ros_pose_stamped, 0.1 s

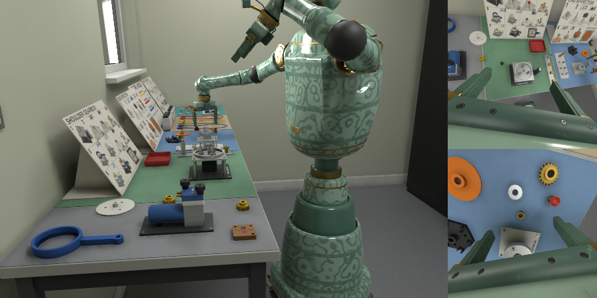R 358 -601 891, -1 0 -100, -99 -17 1, 110. L 421 108 1250, 52 -41 -75, -55 -83 7, 110. Base. Camera 821 1164 1268, -29 -92 -28, -95 31 -3
right_pose: {position: {x: 0.3583, y: -0.6008, z: 0.8905}, orientation: {x: 0.764, y: -0.646, z: -0.004, w: 0.005}}
right_gripper: {position: 0.1100}
left_pose: {position: {x: 0.4210, y: 0.1083, z: 1.2495}, orientation: {x: 0.899, y: -0.257, z: 0.329, w: 0.135}}
left_gripper: {position: 0.1100}
base: {forward: 0.0000, left: 0.0000, turn_left: 0.000}

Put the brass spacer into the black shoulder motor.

right_pose: {position: {x: 0.3584, y: -0.6013, z: 0.8904}, orientation: {x: 0.764, y: -0.645, z: -0.005, w: 0.007}}
left_pose: {position: {x: 0.4213, y: 0.1083, z: 1.2497}, orientation: {x: 0.899, y: -0.257, z: 0.329, w: 0.135}}
base: {forward: 0.0001, left: 0.0001, turn_left: 0.000}
